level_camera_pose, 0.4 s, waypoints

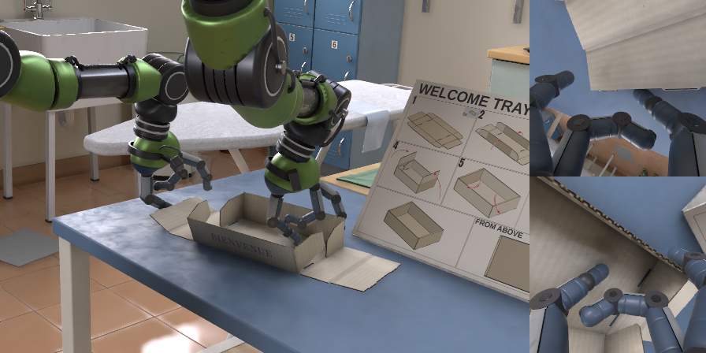R 93 483 1243, 27 96 9, 96 -28 8, 20, tips 0 -18 143, 12 60 146, -12 -22 98. L -135 475 1378, 36 87 35, -75 49 -44, 25, tips 0 26 146, 12 -54 147, -12 22 97. Base. Camera 504, 1 30 96, 100 -5 0
R523621561527596509596472508020t500500500i500500500m500500500 L466619594536587535425549456025t500500500i500500500m500500500 B500500500

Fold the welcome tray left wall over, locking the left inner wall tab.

R524624561528595509595471507036t500477505i500487502 L472612591536586536426549454025
